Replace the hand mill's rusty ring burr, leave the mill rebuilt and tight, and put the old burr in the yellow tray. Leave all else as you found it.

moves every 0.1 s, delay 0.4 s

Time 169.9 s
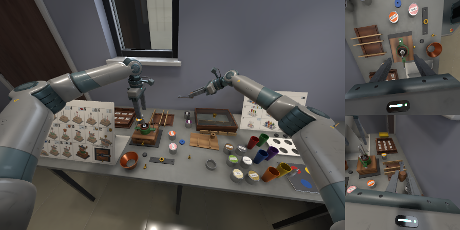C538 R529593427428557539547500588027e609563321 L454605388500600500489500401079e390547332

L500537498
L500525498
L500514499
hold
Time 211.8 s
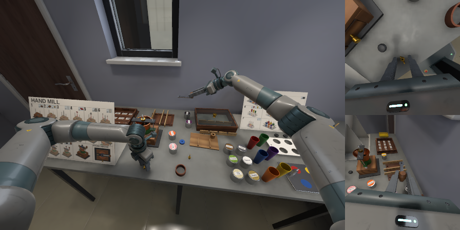C538 R529593427428557539547500588027e609563321 L461658333500600500579500439040e378577322

hold
hold
hold
hold
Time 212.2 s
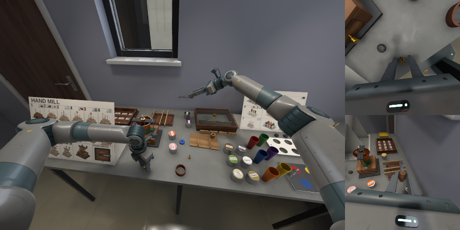C538 R529593427428557539547500588027e609563321 L461659333500600500579500438028e378577322

L500489499
L500477499
L500460499
L500447499500497500500e499470505
L500436500500481500500e499465505
L499431502500462500500e498463504
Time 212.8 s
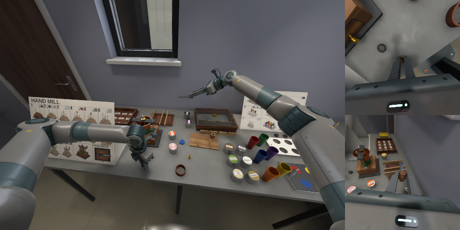C538 R529593427428557539547500588027e609563321 L461658333500600500579500438013e378577322

L498429505500448500500e499464503
Re496501502 L496429508499442500500e499462502
L494430514499440500500
L491432521499439500500
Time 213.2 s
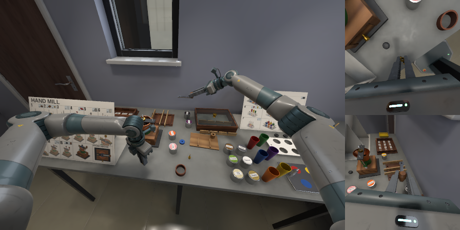C538 R529593427428557539547500588027e609563321 L461643334500600500582500443013e377568323

L488438531500439500500
L484445540500439500500
L480458549500439500500
L477469557500439501500e502482500
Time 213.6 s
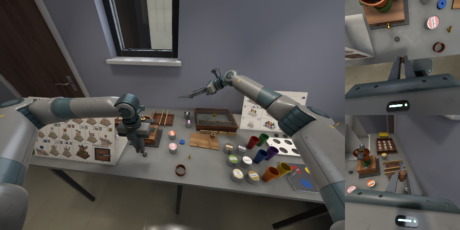C538 R529593427428557539547500588027e609563321 L460620336500600500600500500013e376556323

L475482562501439501500e504489502
L474492565501439501500e508493505
L474499566502439501500e511498508
L474504566502439501500e514499510
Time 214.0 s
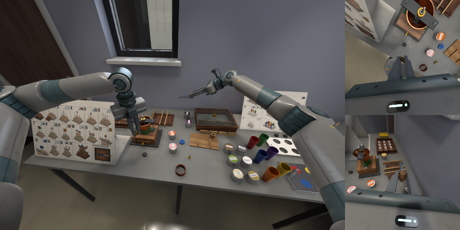C538 R529593427428557539547500588027e609563321 L455602349500600499577500563013e375546322

L476511562502440501500
L478519555501444501500
L485524538501460501500
L491525521
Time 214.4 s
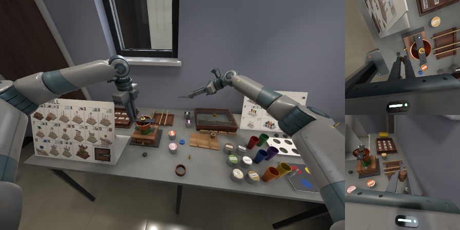C538 R529593427428557539547500588027e609563321 L447598369501600498520501598013e377543323

L497520507
L499515501
L500509499
L501506499501500500500
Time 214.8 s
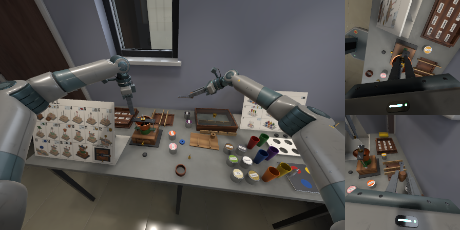C538 R529593427428557539547500588027e609563321 L440602387501600498459502591013e381545326

hold
hold
hold
L500499498
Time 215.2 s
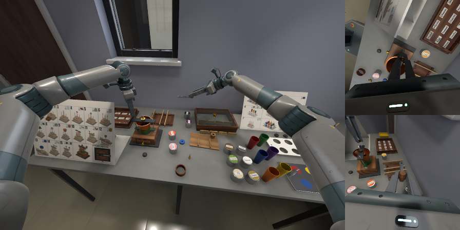C538 R529593427428557539547500588027e610563321 L439608390500600499452501588013e381547327

hold
hold
L500502498
L500506498
L500509498
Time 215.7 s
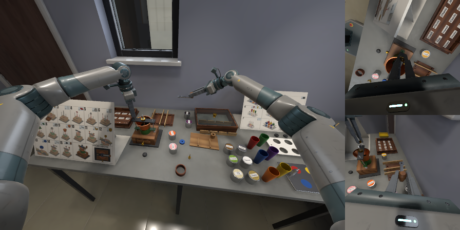C538 R529593427428557539547500588027e609563321 L439609390500600500452500588013e381548327

L500511498
L500511499
L500510499
L500507499
hold
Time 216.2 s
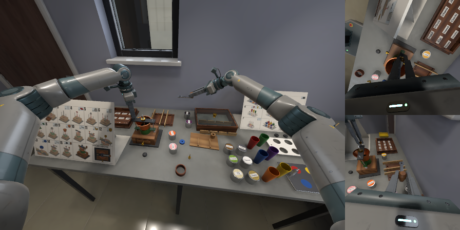C538 R529593427428557539547500588027e609563321 L439611389500600500452500588013e381549326

hold
hold
L500500499500524500500
L500500499500547500500e503500502
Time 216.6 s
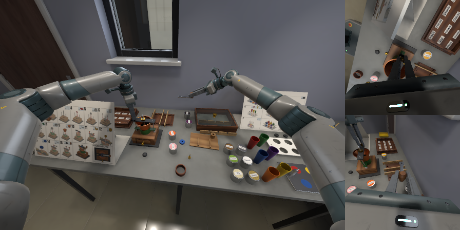C538 R529593427428557539547500588027e609563321 L439615389500600500452500588013e381551326

L500500499500566500500
L500500499500573500500
Re496500502 L500500499500576500500e504501502
L500500499500576500500
L500500499500577500500
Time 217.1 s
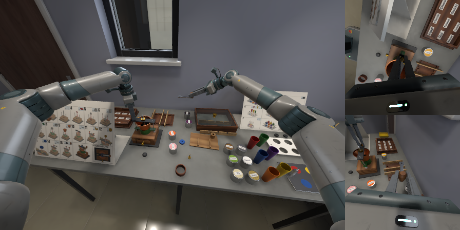C538 R529593427428557539547500588027e609563321 L439615389500600500471500596013e380551327

L500500499500577500500
Re496501502 L500500499500577500500e503501502
L500500499500576500500
L500500499500576500500
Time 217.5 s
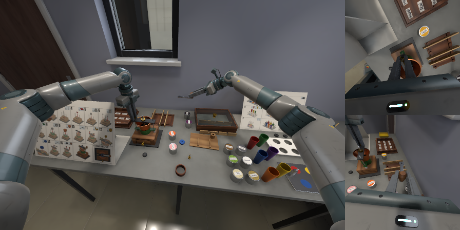C538 R529593427428557539547500588027e609563321 L439615389500600500551500586013e380551327

L500500499500576500500e502501501
Re495505502 L500500499500577500500
L500500499501577500500
L500500499501577500500e504501503
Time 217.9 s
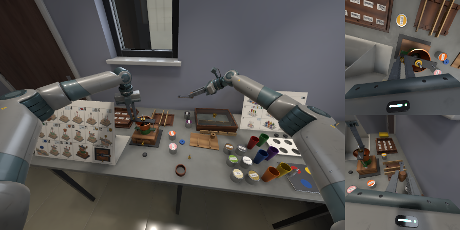C538 R529593427428557539547500588027e609563321 L439615389500600500598500518013e381551327

L500500499500577500500
L500500499500577500500
L500500499500576500500
L500500499500576500500e503501502
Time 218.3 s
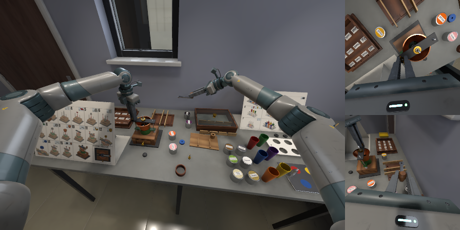C538 R529593427428557539547500588027e609563321 L439615390500600500578500437013e381552327

L500500499500576500500
L500500499500577500500
L500500499500577500500e503502502
L500500499500577500500
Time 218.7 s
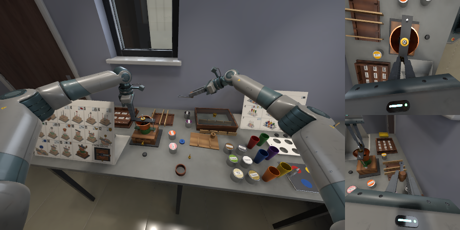C538 R529592427428557539547500588027e609563321 L439614389500600500504500400013e381551327

L500500499500577500500
L500500499500576500500e503501502
L500500499500576500500
L500500499500576500500
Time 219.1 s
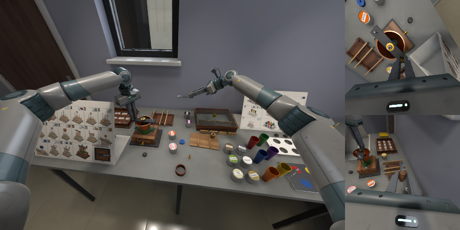C538 R529593427428557539547500588027e609563321 L439615390500600500427500432013e381552327

L500500499500560500500
L500500499500537500500
hold
hold
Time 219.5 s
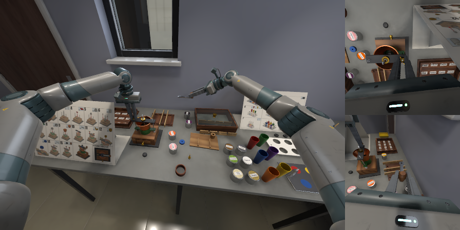C538 R529593427428557539547500588027e609564321 L439615390500600500401500510013e381553327

hold
hold
L500500499500499500525
hold
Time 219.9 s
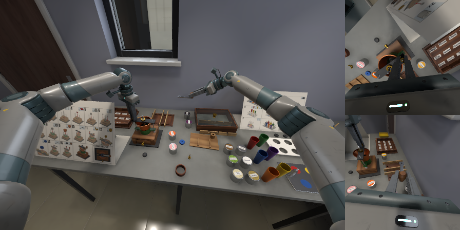C538 R529593427428557539547500588027e609564321 L439616389500600500419500559013e381553327

hold
hold
Re496502502 L501498498500493500500e503497502
L501498498500472500500
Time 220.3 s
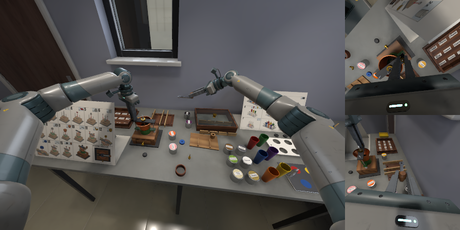C538 R529593427428557539547500588027e609564321 L439616390500600500420500560018e381553327

L501498498500449500500
L500498499500433500500
L500498499500427500500e503499502
L500499499500425501500
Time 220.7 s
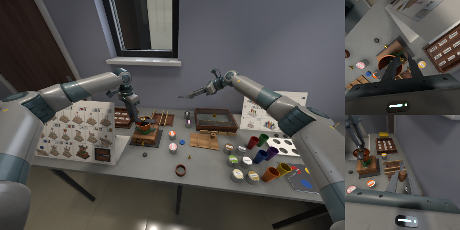C538 R529593427428557539547500588027e609564321 L439616389500600500419500558038e381553326

L500498499500424501500
L501498499500424501500e505499503
L501498499501423500500
L501499499501423500500
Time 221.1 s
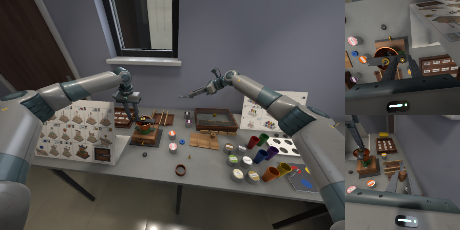C538 R530593427428557539547500588027e609563321 L439615389501600500400501499038e381552326

L500499498500423500500e504499503
L500499498500424500500
L500499499500424500500
L500499499500424500500
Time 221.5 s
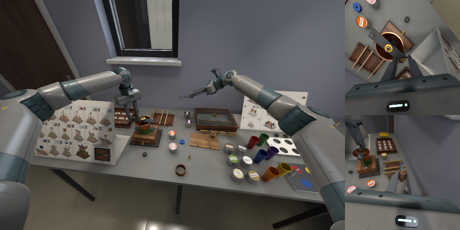C538 R529592427428557539547500588027e609563321 L439614389500600500435500424038e381551327

L500499499500423500500e504500503
L500499498500423500500
L501499498500423500500
L501499498500424500500e503500502
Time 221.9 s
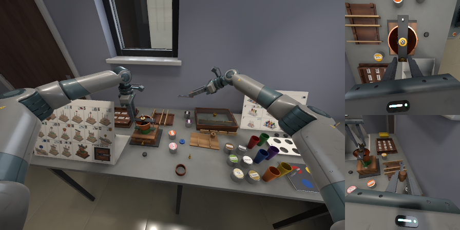C538 R529592427428557539547500588027e609563321 L439614389500600500515500401038e381551326

L500499499500424500500
L500498499500424500500
Re496500502 L500499499500423500500e504499502
L501499499500423500500
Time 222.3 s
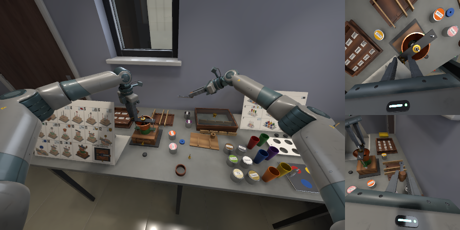C538 R529593427428557539547500588027e609563321 L439615389500600500585500447038e381551326

L501498499500424500500
L501499498500424500500e502499501
L500499498500424500500
L500499499500423500500
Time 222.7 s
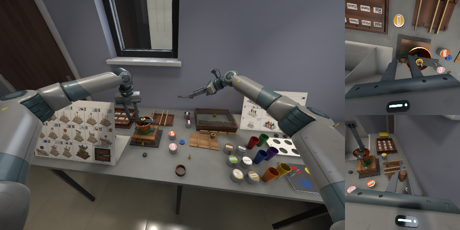C538 R529593427428557539547500588027e609563321 L439616389500600500596500529038e381552326

L500499499501423500500
L500499499501426500500e504499503
L501499498500445500500
L500498499500468500500
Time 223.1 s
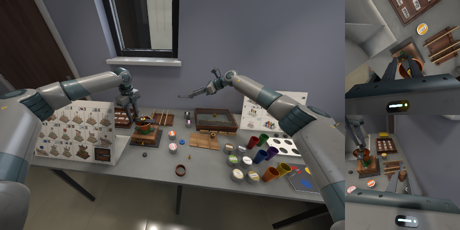C538 R529593427428557539547500588027e609563321 L439616389500600500541500591038e381551327

L501498499
hold
hold
hold
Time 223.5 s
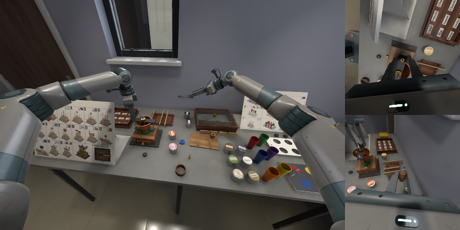C538 R530593427428557539547500588027e610563321 L439615389500600500463500593038e381550326

L500499498500500500462
hold
hold
hold
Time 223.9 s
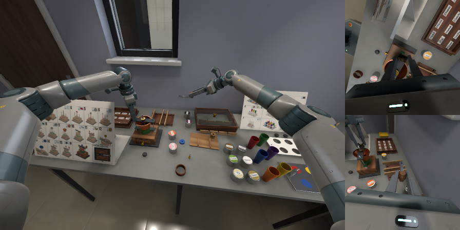C538 R529592427428557539547500588027e609562321 L439615389500600500452500588038e381550327

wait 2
L500499499500511500500
L500499499500533500500
L500499499500555500500
L500499499500569500500e503502502
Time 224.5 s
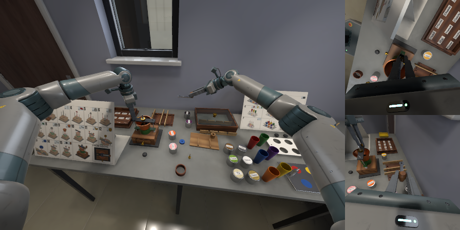C538 R529592427428557539547500588027e609562321 L439615389500600500452500588013e381550326

L500499499500574500500
L500499499500576500500
L500499499500576500500e503502502
L500499499500576500500
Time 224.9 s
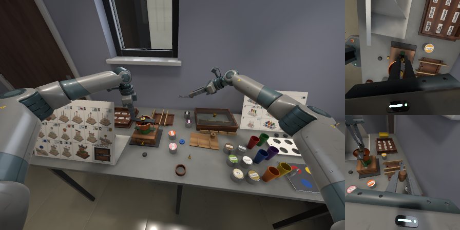C538 R529592427428557539547500588027e609562321 L439615389500600500488500599013e381550326

L500499499500576500500
L500499499500577500500e503500502
L500499499500577500500
L500499499500577500500
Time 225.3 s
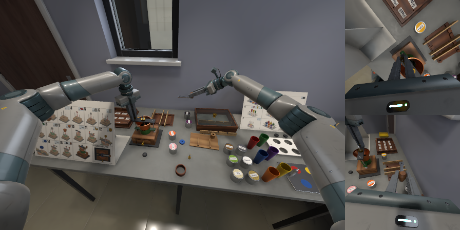C538 R529593427428557539547500588027e609563321 L439615389500600500566500575013e381551327

L500499499500576500500
Re496501502 L500499499500576500500e504500503
L500499499500577500500
L500499499500577500500
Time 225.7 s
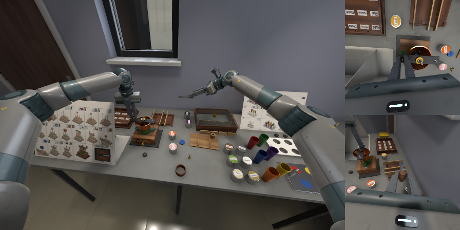C538 R529593427428557539547500588027e609563321 L439616389500600500600500499013e380552326

L500499499500577500500
Re496501502 L500499499500576500500e504500503
Re495505502 L500499499500576500500
L500499499500577500500
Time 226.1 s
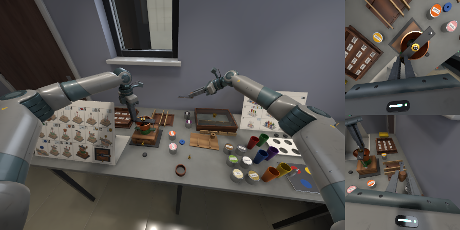C538 R529593427428557539547500588027e609563321 L439616389500600500565500424013e380552327

L500499499500577500500
L500499499500577500500
Re496501502 L500499499500576500500e503501502
L500499499500576500500
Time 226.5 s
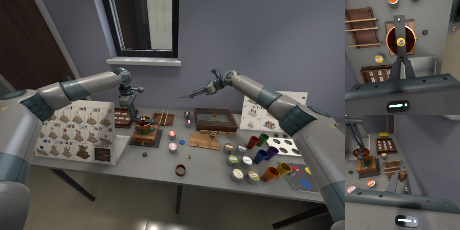C538 R530593427428557539547500588027e609563321 L439615389500600500485500401013e380552327

L500499499500577500500
L500499499500577500500
L500499499500577500500e502501501
L500499499500571500500
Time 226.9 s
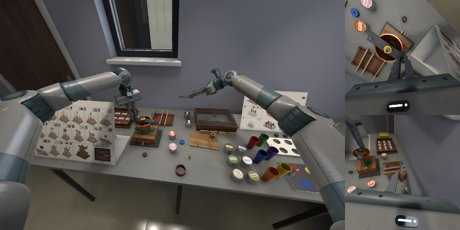C538 R529593427428557539547500588027e609563321 L439615389500600500415500447013e381552327

L500499499500550500500
L500499499500528500500
hold
hold
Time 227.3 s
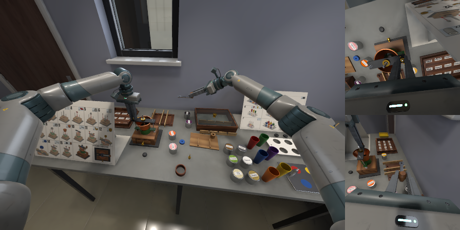C538 R529593427428557539547500588027e609563321 L439616389500600500404500529013e381553327

hold
hold
L500499499500500500525
hold
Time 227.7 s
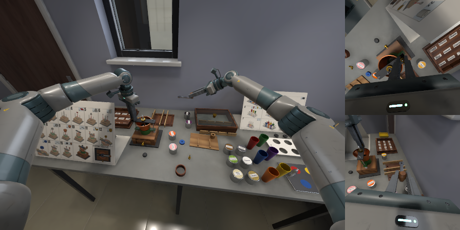C538 R529594427428557539547500588027e609563321 L439616389500600500419500559013e381553327

hold
hold
hold
L501498498500485500500
Re496502502 L501498498500462500500e503499502
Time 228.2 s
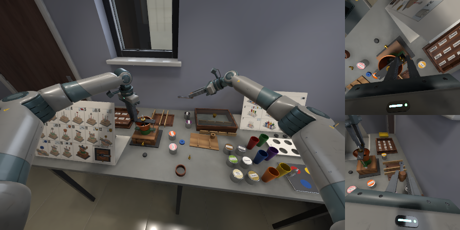C538 R529594427428557539547500588027e609563321 L438616389500600500420500560038e381553327

L501498499501441500500
L501498499501430500500
L500498499501426500500e504499503
L500498499500424500500
L500498499500424500500
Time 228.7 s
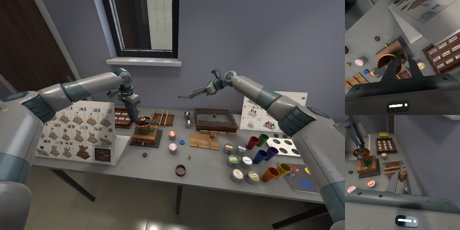C538 R529593427428557539547500588027e609563321 L439616389500600500412500547038e381553327

L500498499500423500500e503500502
L501499498500423500500
L501499498500423500500
L500499498500424500500e503500502
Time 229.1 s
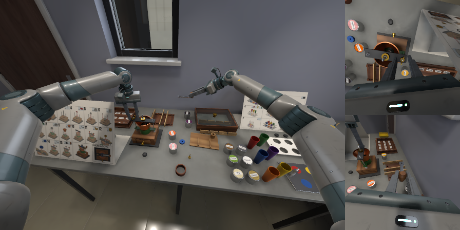C538 R529592427428557539547500588027e609563321 L439615389500600500405500470038e381551326

L500499499500424500500
L500499499500424500500
L500499499500423500500e504500503
L500499499500423500500
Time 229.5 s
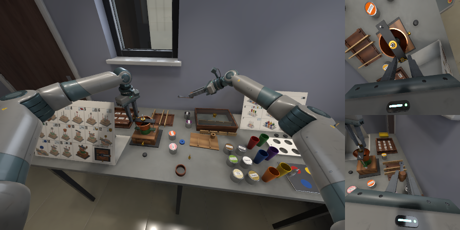C538 R529593427428557539547500588027e609563321 L439615389500600500461500408038e381552327

Re496500502 L500498499500423500500e504498503
L501499499500424500500
L501498499500424500500
Re496501502 L501499498500424500500e504499503
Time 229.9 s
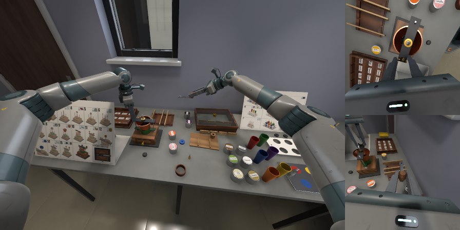C538 R529593427428557539547500588027e609563321 L439615389500600500544500410038e380552326

Re495505502 L500499498500424500500
L500499498500423500500
L500499499500423500500
L500499499500423500500e503501502
